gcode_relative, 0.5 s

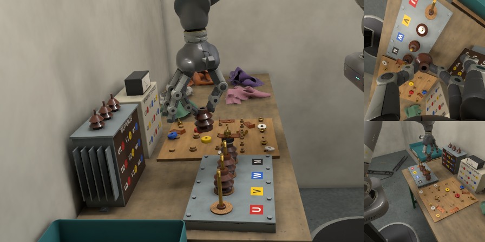R 631 295 248, 0 0 -100, 93 36 0, 22, tips 0 -25 175, 30 95 176, 0 21 178, -30 95 176. Camera 546 1253 573, 14 -93 -35, -99 -11 -10

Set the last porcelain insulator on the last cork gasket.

G91 G1 X-27.9 Y109.1 Z-0.4 A0.1 B0.4 C-17.2 S7.5
